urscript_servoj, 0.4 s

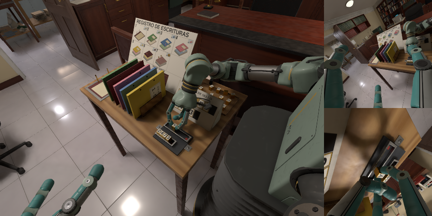R joints 61 22 -55 117 -142 111 143, 431 25 891, 5 50 -86, 9 86 50, 24, tips 0 29 102, 13 7 148, -15 7 148. L joints 28 57 30 102 -89 99 -151, 433 389 1175, 54 -84 -7, -84 -54 -3, 142, tips 0 82 147, 71 -41 147, -71 -41 147. Torso joints 291. Camera 211 345 1411, 46 -51 -73, -80 -60 -8
servoj([1.0610, 0.3835, -0.9632, 2.0454, -2.4740, 1.9307, 2.4880]) # right
rq_move(212) # right
set_thumb([0.000, 0.029, 0.102]) # right
set_index([0.013, 0.007, 0.148]) # right
set_middle([-0.015, 0.007, 0.148]) # right
servoj([0.4883, 1.0033, 0.5214, 1.7739, -1.5483, 1.7215, -2.6342]) # left
rq_move(0) # left
set_thumb([0.000, 0.082, 0.147]) # left
set_index([0.071, -0.041, 0.147]) # left
set_middle([-0.071, -0.041, 0.147]) # left
set_torso([0.291])

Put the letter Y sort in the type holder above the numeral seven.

servoj([1.0927, 0.3689, -1.0064, 2.0255, -2.4887, 1.9613, 2.4909]) # right
rq_move(239) # right
set_index([0.005, 0.007, 0.145]) # right
set_middle([-0.007, 0.006, 0.145]) # right
servoj([0.4879, 1.0033, 0.5217, 1.7730, -1.5482, 1.7218, -2.6353]) # left
